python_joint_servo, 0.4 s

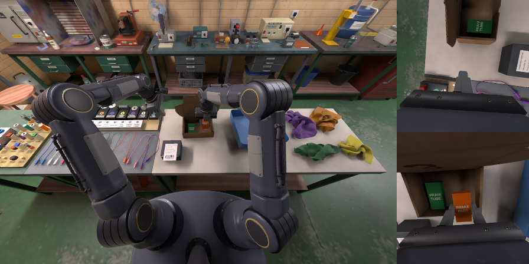R joints -27 52 -11 77 -12 59 22, 537 -39 87, -1 0 -100, 7 -100 0, 37. L joints 8 41 9 75 -13 61 -84, 582 205 130, 7 -26 -96, -100 -4 -7, 0. Torso joints 373. Base. Head 0 54. Camera 47 1 690, 59 0 -81, 0 -100 0
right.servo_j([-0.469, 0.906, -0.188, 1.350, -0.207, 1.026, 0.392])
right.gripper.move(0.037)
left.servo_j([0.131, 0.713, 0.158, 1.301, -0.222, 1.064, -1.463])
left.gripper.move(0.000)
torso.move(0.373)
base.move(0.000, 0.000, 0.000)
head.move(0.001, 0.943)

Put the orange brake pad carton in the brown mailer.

right.servo_j([-0.457, 0.927, -0.194, 1.314, -0.204, 1.031, 0.396])
right.gripper.move(0.028)
head.move(-0.001, 0.943)
